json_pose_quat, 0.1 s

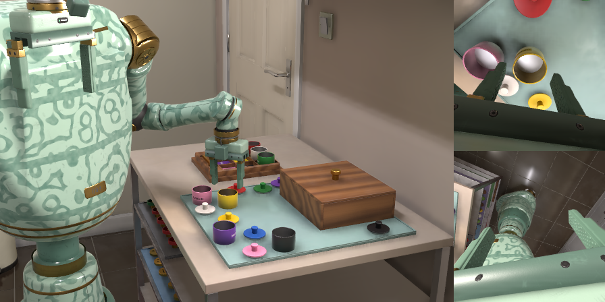R 344 -226 480, 0 0 -100, 0 -100 0, 110. L 180 444 79, 1 0 -100, 99 17 1, 66. Base. Camera 1042 -780 670, -55 77 -32, 82 57 -1
{"right": {"position": [0.344, -0.226, 0.480], "rotation": [0.001, 1.000, 0.000, -0.002], "gripper": 0.110}, "left": {"position": [0.180, 0.444, 0.079], "rotation": [0.006, 0.645, 0.764, 0.003], "gripper": 0.066}, "base": [0.000, 0.000, 0.000]}

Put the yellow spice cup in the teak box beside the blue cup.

{"left": {"position": [0.183, 0.442, 0.078], "rotation": [0.010, 0.645, 0.764, 0.001]}}
